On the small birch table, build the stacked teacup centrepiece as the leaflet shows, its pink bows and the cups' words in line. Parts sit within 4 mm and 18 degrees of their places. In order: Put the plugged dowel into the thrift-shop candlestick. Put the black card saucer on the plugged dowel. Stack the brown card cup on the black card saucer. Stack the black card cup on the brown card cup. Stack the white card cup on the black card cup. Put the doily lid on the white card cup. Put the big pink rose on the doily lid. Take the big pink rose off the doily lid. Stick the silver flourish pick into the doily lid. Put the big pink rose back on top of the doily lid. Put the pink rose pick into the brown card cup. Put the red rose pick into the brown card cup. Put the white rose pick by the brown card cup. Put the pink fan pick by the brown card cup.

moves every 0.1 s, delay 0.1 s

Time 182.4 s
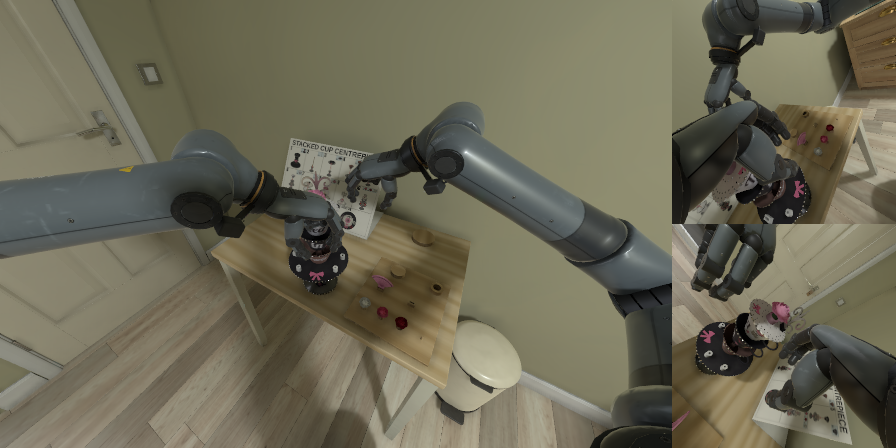C538 R521572360495596527410484540054t516511624i527582625m506582624r487540567e610565286 L497573322514599501411513456035t516479623i526427624m506427624r487460567e388531273 E494539

R518548506492512504500 L530523497497486499500e518505524
R518547506492512504500 L526528500497485499500
R517546505492511504500 L522533504497483499500
R515543504493510503500 L519537506497481499500
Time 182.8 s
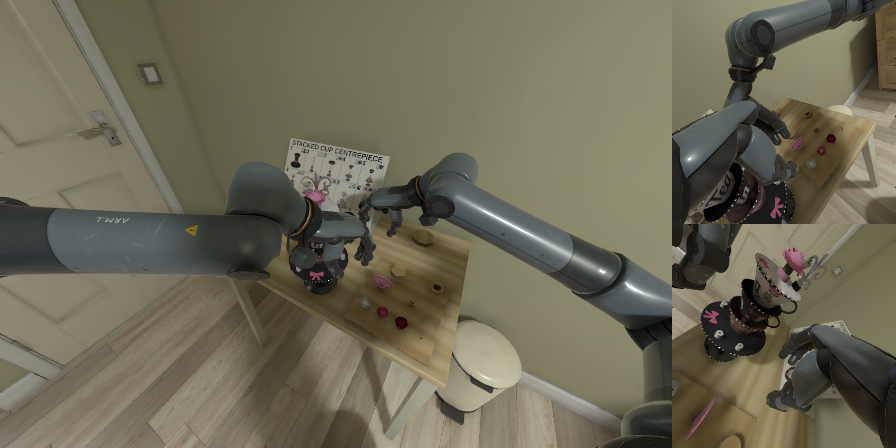C538 R528594363492599515420485558054t516511624i527582625m506582624r487540567e613572279 L510584320515599499423511437037t516480623i526427624m506426625r487460567e396536285 E494539

R511531504495507502500 L518537506497481498500
R507519502497505502500 L519537505497482498500
R503508501 L518537506497482499500e526530520
R501502500 L518536506497482500500e530528518
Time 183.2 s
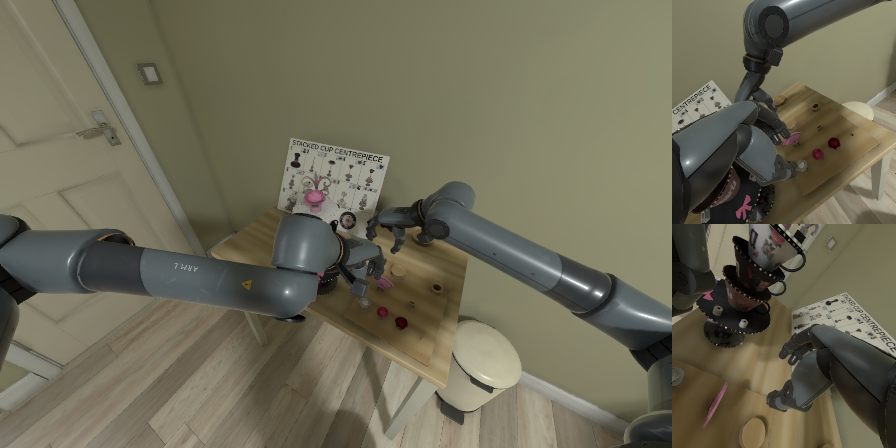C538 R533606364490599509427486567054t516511624i527582625m506582624r487540567e614575276 L519600322517598499443509418037t516480623i526427624m506426625r487460567e406549294 E494539

R500500500 L518535506497482500500e530527515
L516533505498484499500e528526511
L512524504499488499500
L507515502499492500500
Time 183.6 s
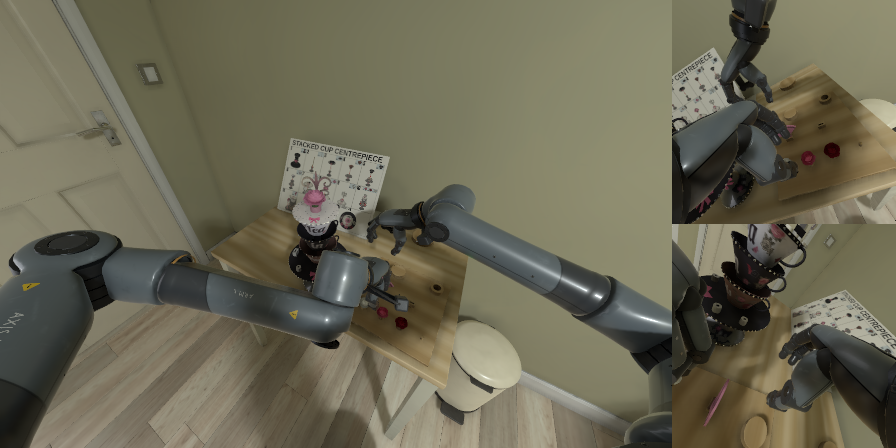C538 R533606364490599509427486567054t516511624i527582625m506582624r487540567e614575276 L526614324518598499465505406037t516480623i526427624m506426625r487460567e418560299 E494539

L503507500
L501502500500499500500
hold
L499500500
